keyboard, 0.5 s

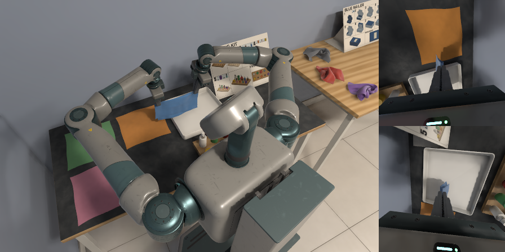R 2 835 991, -19 96 21, 40 27 -88, 2. L -189 834 904, -3 96 28, -40 -27 88, 2. Base. Camera 1810, -3 75 66, 100 4 0

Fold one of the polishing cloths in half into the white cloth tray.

R> d23 f2 w79 i4 q1 j2 L> d23 f1 w77 i4 q1 j2
